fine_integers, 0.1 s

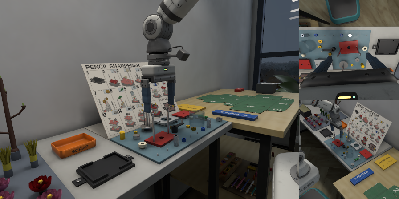R 470 5 126, 0 0 -100, 9 100 0, 110. Camera 184 458 245, 57 -80 -19, -82 -58 -5
47018,497,12602,1420,31362,54,11000

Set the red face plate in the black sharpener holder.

47047,359,10381,1469,31369,52,11000
